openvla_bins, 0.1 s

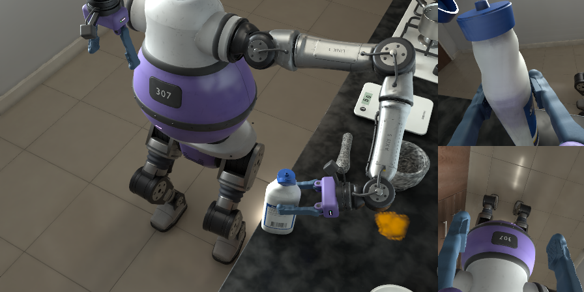R -238 -206 1059, -1 67 74, -87 -37 33, 100. L 154 124 1103, -96 7 27, 13 -73 66, 44. Camera 1019, 1 -67 -74

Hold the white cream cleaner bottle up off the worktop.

128 128 128 128 128 128 255 128 124 125 128 128 128 88
